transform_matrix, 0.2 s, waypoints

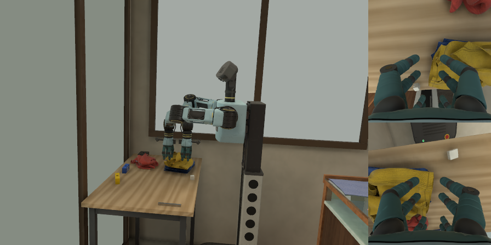R 310 -80 918, 0 0 -100, 12 99 0, 38, tips 19 -27 131, 19 27 131, -19 27 131, -19 -27 131. L 432 -84 916, 0 1 -100, -11 -99 -1, 38, tips 19 27 131, 19 -27 131, -19 -27 131, -19 27 131. Base. Camera 163 1735 1450, 9 -98 -16, -99 -10 4
right matrix: -0.993 0.119 0.000 0.310 0.119 0.993 0.003 -0.080 0.000 0.003 -1.000 0.918; gripper: 0.038; thumb: 0.019 -0.027 0.131; index: 0.019 0.027 0.131; middle: -0.019 0.027 0.131; ring: -0.019 -0.027 0.131
left matrix: 0.994 -0.111 -0.001 0.432 -0.111 -0.994 0.005 -0.084 -0.002 -0.005 -1.000 0.916; gripper: 0.038; thumb: 0.019 0.027 0.131; index: 0.019 -0.027 0.131; middle: -0.019 -0.027 0.131; ring: -0.019 0.027 0.131
base: 0.000 0.000 0.000

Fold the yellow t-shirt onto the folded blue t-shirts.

right matrix: -0.972 0.234 -0.001 0.314 0.234 0.972 0.003 -0.090 0.002 0.003 -1.000 0.885; index: 0.019 0.027 0.132
left matrix: 0.972 -0.234 0.008 0.425 -0.234 -0.972 -0.001 -0.115 0.008 -0.001 -1.000 0.886
